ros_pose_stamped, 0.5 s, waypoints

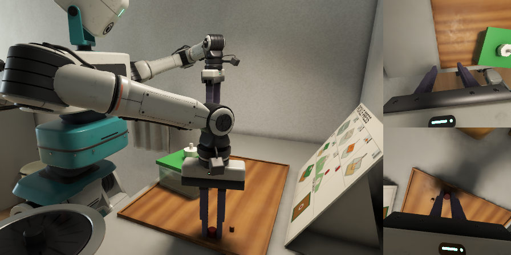R 538 -157 19, 0 0 -100, -98 -20 0, 21. L 399 292 194, 0 0 -100, -4 -100 0, 64. Base. Camera 672 -618 390, -36 90 -26, 93 37 0
right_pose: {position: {x: 0.5381, y: -0.1572, z: 0.0194}, orientation: {x: -0.775, y: 0.631, z: -0.001, w: 0.001}}
right_gripper: {position: 0.0209}
left_pose: {position: {x: 0.3992, y: 0.2922, z: 0.1940}, orientation: {x: -1.000, y: 0.021, z: 0.001, w: 0.000}}
left_gripper: {position: 0.0640}
base: {forward: 0.0000, left: 0.0000, turn_left: 0.000}

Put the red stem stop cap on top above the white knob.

right_pose: {position: {x: 0.5256, y: -0.1368, z: 0.0448}, orientation: {x: -0.775, y: 0.632, z: -0.001, w: 0.001}}
right_gripper: {position: 0.0000}
left_pose: {position: {x: 0.3993, y: 0.2922, z: 0.1940}, orientation: {x: -1.000, y: 0.021, z: 0.000, w: 0.000}}
